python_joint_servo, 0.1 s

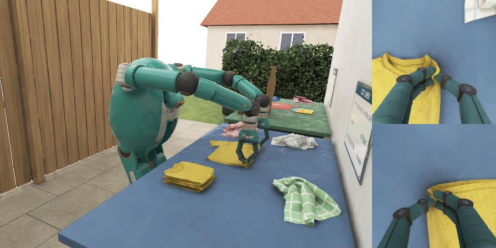R joints 97 31 -99 58 106 -68 -137, 581 -102 851, 1 0 -100, -100 1 -1, 0, tips 0 -8 145, 12 7 146, -12 7 146. L joints 90 41 -89 63 -84 73 40, 583 176 849, 1 2 -100, 100 -1 1, 0, tips 0 9 145, 12 -5 147, -12 -5 146. Torso joints 478. Base. Camera 794 -1176 1290, -42 87 -26, 89 45 4
right.servo_j([1.694, 0.543, -1.732, 1.005, 1.848, -1.193, -2.384])
right.gripper.move(0.000)
right.move_thumb(0.000, -0.008, 0.145)
right.move_index(0.012, 0.007, 0.146)
right.move_middle(-0.012, 0.007, 0.146)
left.servo_j([1.576, 0.707, -1.561, 1.098, -1.472, 1.267, 0.693])
left.gripper.move(0.000)
left.move_thumb(0.000, 0.009, 0.145)
left.move_index(0.012, -0.005, 0.147)
left.move_middle(-0.012, -0.005, 0.146)
torso.move(0.478)
base.move(0.000, 0.000, 0.000)

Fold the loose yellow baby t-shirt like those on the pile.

right.servo_j([1.690, 0.533, -1.727, 0.976, 1.850, -1.200, -2.403])
right.gripper.move(0.033)
right.move_thumb(0.000, -0.027, 0.145)
right.move_index(0.012, 0.026, 0.146)
right.move_middle(-0.012, 0.026, 0.146)
left.servo_j([1.576, 0.695, -1.558, 1.070, -1.468, 1.270, 0.677])
left.gripper.move(0.032)
left.move_thumb(0.000, 0.027, 0.146)
left.move_index(0.012, -0.025, 0.147)
left.move_middle(-0.012, -0.026, 0.147)
